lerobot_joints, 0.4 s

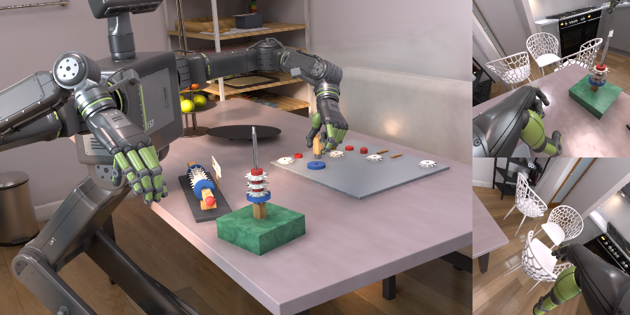R joints 95 112 -66 130 -96 84 -142, 299 -463 267, 0 0 -100, 94 -35 -1, 96, tips 15 -12 123, 21 106 124, 4 106 125, -13 107 122, -28 104 102. L joints 92 50 -97 95 122 -51 -8, 476 116 156, -33 -28 -90, -65 76 0, 37, tips 15 -11 112, 15 -82 113, 6 -43 74, -10 -40 66, -21 -39 60. Torso joints 336. Base. Camera 816 -1284 604, -35 89 -30, 93 35 -8
{"right_j1.pos": 94.5, "right_j2.pos": 111.5, "right_j3.pos": -65.6, "right_j4.pos": 129.9, "right_j5.pos": -95.7, "right_j6.pos": 84.2, "right_j7.pos": -141.6, "right_grip.pos": 100, "right_thumb_x.pos": 15.0, "right_thumb_y.pos": -12.0, "right_thumb_z.pos": 123.1, "right_index_x.pos": 21.1, "right_index_y.pos": 105.6, "right_index_z.pos": 124.2, "right_middle_x.pos": 4.0, "right_middle_y.pos": 106.3, "right_middle_z.pos": 125.3, "right_ring_x.pos": -12.5, "right_ring_y.pos": 106.7, "right_ring_z.pos": 121.6, "right_little_x.pos": -28.1, "right_little_y.pos": 104.4, "right_little_z.pos": 102.2, "left_j1.pos": 92.5, "left_j2.pos": 50.1, "left_j3.pos": -96.9, "left_j4.pos": 94.6, "left_j5.pos": 121.8, "left_j6.pos": -50.7, "left_j7.pos": -8.4, "left_grip.pos": 38, "left_thumb_x.pos": 14.6, "left_thumb_y.pos": -11.4, "left_thumb_z.pos": 112.2, "left_index_x.pos": 14.6, "left_index_y.pos": -82.4, "left_index_z.pos": 113.4, "left_middle_x.pos": 6.4, "left_middle_y.pos": -43.5, "left_middle_z.pos": 73.8, "left_ring_x.pos": -10.0, "left_ring_y.pos": -40.2, "left_ring_z.pos": 65.9, "left_little_x.pos": -21.4, "left_little_y.pos": -38.6, "left_little_z.pos": 59.7, "t1.pos": 336.2, "forward.pos": 0.0, "left.pos": 0.0, "turn_left.pos": 0.0}

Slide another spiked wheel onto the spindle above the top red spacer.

{"right_j1.pos": 94.5, "right_j2.pos": 111.7, "right_j3.pos": -65.9, "right_j4.pos": 130.0, "right_j5.pos": -95.9, "right_j6.pos": 83.8, "right_j7.pos": -141.6, "right_grip.pos": 100, "right_thumb_x.pos": 14.9, "right_thumb_y.pos": -12.0, "right_thumb_z.pos": 123.1, "right_index_x.pos": 21.1, "right_index_y.pos": 105.6, "right_index_z.pos": 124.2, "right_middle_x.pos": 3.9, "right_middle_y.pos": 106.3, "right_middle_z.pos": 125.3, "right_ring_x.pos": -12.6, "right_ring_y.pos": 106.7, "right_ring_z.pos": 121.6, "right_little_x.pos": -28.2, "right_little_y.pos": 104.3, "right_little_z.pos": 102.2, "left_j1.pos": 92.6, "left_j2.pos": 64.9, "left_j3.pos": -100.6, "left_j4.pos": 95.2, "left_j5.pos": 115.8, "left_j6.pos": -44.1, "left_j7.pos": 0.5, "left_grip.pos": 38, "left_thumb_x.pos": 14.4, "left_thumb_y.pos": -11.8, "left_thumb_z.pos": 111.5, "left_index_x.pos": 14.6, "left_index_y.pos": -82.3, "left_index_z.pos": 113.4, "left_middle_x.pos": 6.4, "left_middle_y.pos": -43.5, "left_middle_z.pos": 73.7, "left_ring_x.pos": -10.1, "left_ring_y.pos": -40.3, "left_ring_z.pos": 65.4, "left_little_x.pos": -20.6, "left_little_y.pos": -38.7, "left_little_z.pos": 59.0, "t1.pos": 338.0, "forward.pos": 0.0, "left.pos": 0.0, "turn_left.pos": 0.0}
